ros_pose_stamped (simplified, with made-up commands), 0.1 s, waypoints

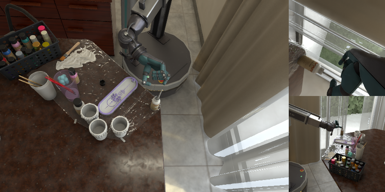R 387 -582 907, 74 -62 -26, 64 77 -2, 25, tips 16 17 107, 16 79 107, 7 36 86, -9 31 79, -18 32 70. Camera 581 -945 1587, -26 38 -89, 72 69 9
pose: {position: {x: 0.3870, y: -0.5822, z: 0.9074}, orientation: {x: 0.264, y: 0.747, z: -0.214, w: 0.571}}
gripper: {position: 0.0254}
thumb: {thumb_x: 0.0160, thumb_y: 0.0169, thumb_z: 0.1069}
index: {index_x: 0.0159, index_y: 0.0786, index_z: 0.1070}
middle: {middle_x: 0.0067, middle_y: 0.0361, middle_z: 0.0864}
ring: {ring_x: -0.0086, ring_y: 0.0315, ring_z: 0.0786}
little: {little_x: -0.0177, little_y: 0.0324, little_z: 0.0701}

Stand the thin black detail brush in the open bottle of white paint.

pose: {position: {x: 0.3599, y: -0.5577, z: 0.9328}, orientation: {x: 0.285, y: 0.805, z: -0.183, w: 0.487}}
gripper: {position: 0.0454}
thumb: {thumb_x: 0.0152, thumb_y: 0.0025, thumb_z: 0.1220}
index: {index_x: 0.0148, index_y: 0.0905, index_z: 0.1220}
middle: {middle_x: 0.0067, middle_y: 0.0362, middle_z: 0.0866}
ring: {ring_x: -0.0086, ring_y: 0.0312, ring_z: 0.0775}
little: {little_x: -0.0175, little_y: 0.0325, little_z: 0.0705}
